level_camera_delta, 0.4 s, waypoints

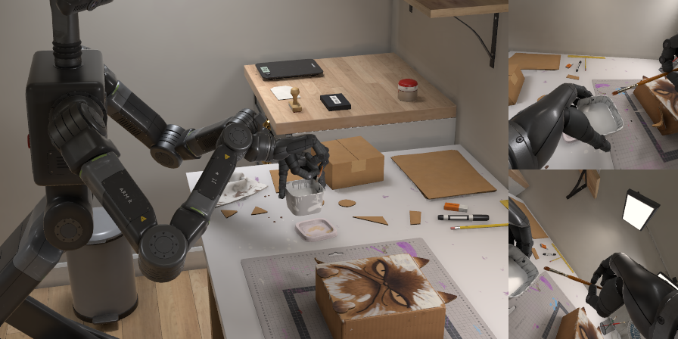R 130 790 1686, 65 75 -11, 72 -56 40, 0, tips 18 36 106, 19 52 108, 7 43 67, -10 42 60, -22 40 55. L 90 891 1803, 21 72 -67, -96 0 -30, 87, tips 15 9 124, 21 -93 125, 4 -92 126, -13 -88 122, -27 -88 109. Camera 1031, -1 42 91, 100 3 0

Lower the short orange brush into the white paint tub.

R495489529486478496501t501503499i500498498m500500500r500500500l500500500 L500499500500500500484t499491502i500507500m500504500r500501500
